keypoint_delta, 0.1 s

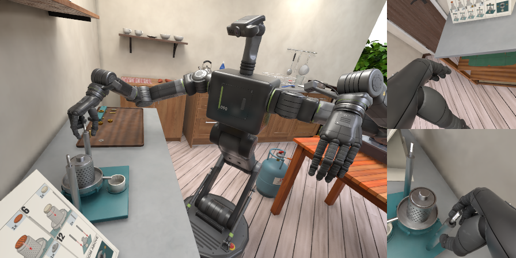R -343 346 595, 14 96 -22, -57 -10 -82, 20, tips 15 22 124, 16 72 125, 7 43 72, -9 40 62, -21 38 57. L 354 240 400, 0 100 0, 60 0 80, 96, tips 15 12 123, 21 -106 124, 4 -106 125, -13 -107 122, -28 -104 102. Base. Camera 535, 5 42 91, 99 -13 0

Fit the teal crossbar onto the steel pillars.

R500491500502500505497499497t500500500i499500500m500501502r500500502l501500501 L500500500500500500500500500 B500500500
